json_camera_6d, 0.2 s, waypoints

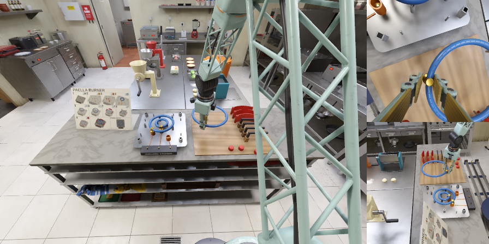R 135 17 915, 8 63 77, 43 -72 55, 30. Camera 726, 0 -75 -67
{"arm": {"position": [0.135, 0.017, 0.915], "rotation": [-0.899, -0.292, 0.327, 0.432, -0.718, 0.546], "gripper": 0.030}}

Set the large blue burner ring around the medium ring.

{"arm": {"position": [0.100, 0.010, 0.895], "rotation": [-0.951, -0.199, 0.237, 0.302, -0.767, 0.567], "gripper": 0.002}}
